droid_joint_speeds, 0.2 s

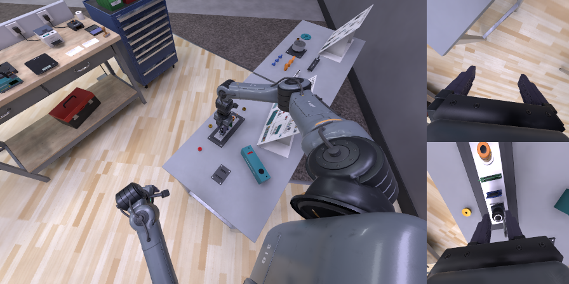R joints 40 62 -62 65 -64 -12 2, 424 -540 79, 0 0 -100, -99 12 0, 33. L joints 15 -9 -32 84 16 -101 51, 464 -9 147, -1 -5 -100, -56 83 -3, 94. Torso joints 632. Base. Camera 193 -55 896, 24 -40 -88, -86 -52 0

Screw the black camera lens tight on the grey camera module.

[0.20, 0.04, -0.35, 0.03, 0.09, 0.13, -1.94, 0.64, 0.00, 0.00, 0.00, 0.00, 0.00, 0.00, 0.00, 0.00, 0.000, 0.000, 0.000, 0.00]
